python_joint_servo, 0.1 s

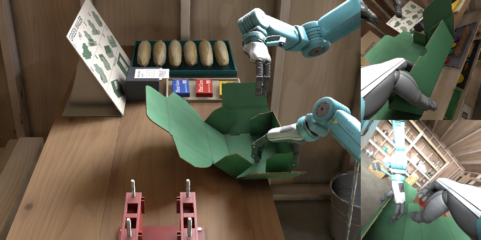R joints 42 26 -33 101 89 -70 -46, 446 -32 178, 3 45 -90, 4 89 45, 42, tips 15 19 125, 21 76 125, 4 76 125. L joints 39 34 -73 117 9 -66 53, 405 57 11, 9 -4 -99, -89 45 -10, 83, tips 16 4 125, 21 -95 125, 4 -94 124. Torso joints 353. Base. Camera 668 1201 772, -1 -88 -48, -100 1 0
right.servo_j([0.728, 0.458, -0.579, 1.758, 1.555, -1.220, -0.804])
right.gripper.move(0.042)
right.move_thumb(0.015, 0.019, 0.125)
right.move_index(0.021, 0.076, 0.125)
right.move_middle(0.004, 0.076, 0.125)
left.servo_j([0.678, 0.599, -1.267, 2.049, 0.150, -1.148, 0.933])
left.gripper.move(0.083)
left.move_thumb(0.016, 0.004, 0.125)
left.move_index(0.021, -0.095, 0.125)
left.move_middle(0.004, -0.094, 0.124)
torso.move(0.353)
base.move(0.000, 0.000, 0.000)

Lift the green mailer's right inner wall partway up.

right.servo_j([0.840, 0.457, -0.625, 1.679, 1.512, -1.297, -0.817])
right.gripper.move(0.040)
right.move_thumb(0.015, 0.020, 0.124)
left.servo_j([0.684, 0.593, -1.271, 2.021, 0.189, -1.148, 0.921])
left.gripper.move(0.082)
left.move_thumb(0.016, 0.003, 0.125)
left.move_middle(0.004, -0.091, 0.125)
